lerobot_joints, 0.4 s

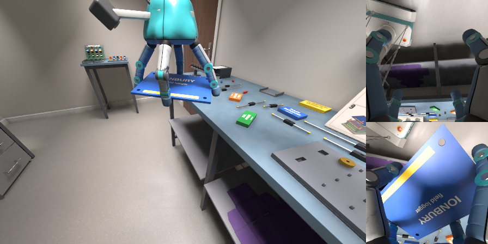R joints 90 22 -73 92 -89 90 -81, 398 18 183, 1 0 -100, 98 -19 0, 78, tips 0 -49 123, 76 0 121, 0 43 122, -79 0 120. L joints 87 118 -98 125 -67 67 77, 297 455 199, 6 -23 -97, 50 85 -17, 117, tips 0 65 123, 65 0 123, 0 -65 123, -64 0 123. Torso joints 503. Base. Head 0 34. Camera 165 0 265, 82 0 -57, 0 -100 0
{"right_j1.pos": 90.4, "right_j2.pos": 21.6, "right_j3.pos": -72.8, "right_j4.pos": 91.8, "right_j5.pos": -89.2, "right_j6.pos": 89.7, "right_j7.pos": -81.4, "right_grip.pos": 62, "right_thumb_x.pos": 0.0, "right_thumb_y.pos": -48.5, "right_thumb_z.pos": 123.1, "right_index_x.pos": 75.6, "right_index_y.pos": 0.0, "right_index_z.pos": 121.3, "right_middle_x.pos": 0.0, "right_middle_y.pos": 42.5, "right_middle_z.pos": 122.3, "right_ring_x.pos": -79.2, "right_ring_y.pos": 0.0, "right_ring_z.pos": 120.1, "left_j1.pos": 87.5, "left_j2.pos": 118.3, "left_j3.pos": -97.6, "left_j4.pos": 124.6, "left_j5.pos": -67.2, "left_j6.pos": 66.7, "left_j7.pos": 77.2, "left_grip.pos": 92, "left_thumb_x.pos": 0.0, "left_thumb_y.pos": 65.1, "left_thumb_z.pos": 123.4, "left_index_x.pos": 64.8, "left_index_y.pos": 0.0, "left_index_z.pos": 123.2, "left_middle_x.pos": 0.0, "left_middle_y.pos": -64.8, "left_middle_z.pos": 123.2, "left_ring_x.pos": -64.5, "left_ring_y.pos": 0.0, "left_ring_z.pos": 123.2, "t1.pos": 502.8, "forward.pos": 0.0, "left.pos": 0.0, "turn_left.pos": 0.0, "pan.pos": 0.1, "tilt.pos": 34.4}

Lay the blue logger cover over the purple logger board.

{"right_j1.pos": 90.5, "right_j2.pos": 21.5, "right_j3.pos": -72.8, "right_j4.pos": 91.8, "right_j5.pos": -89.2, "right_j6.pos": 89.8, "right_j7.pos": -81.3, "right_grip.pos": 50, "right_thumb_x.pos": 0.0, "right_thumb_y.pos": -32.8, "right_thumb_z.pos": 121.4, "right_index_x.pos": 75.3, "right_index_y.pos": 0.0, "right_index_z.pos": 121.5, "right_middle_x.pos": 0.0, "right_middle_y.pos": 26.5, "right_middle_z.pos": 120.3, "right_ring_x.pos": -75.6, "right_ring_y.pos": 0.0, "right_ring_z.pos": 121.9, "left_j1.pos": 87.4, "left_j2.pos": 118.4, "left_j3.pos": -97.6, "left_j4.pos": 124.6, "left_j5.pos": -67.2, "left_j6.pos": 66.6, "left_j7.pos": 77.0, "left_grip.pos": 92, "left_thumb_x.pos": 0.0, "left_thumb_y.pos": 65.1, "left_thumb_z.pos": 123.4, "left_index_x.pos": 64.7, "left_index_y.pos": 0.0, "left_index_z.pos": 123.5, "left_middle_x.pos": 0.0, "left_middle_y.pos": -64.8, "left_middle_z.pos": 123.5, "left_ring_x.pos": -64.8, "left_ring_y.pos": 0.0, "left_ring_z.pos": 123.2, "t1.pos": 502.8, "forward.pos": -125.3, "left.pos": 14.5, "turn_left.pos": -8.9, "pan.pos": 0.2, "tilt.pos": 34.4}
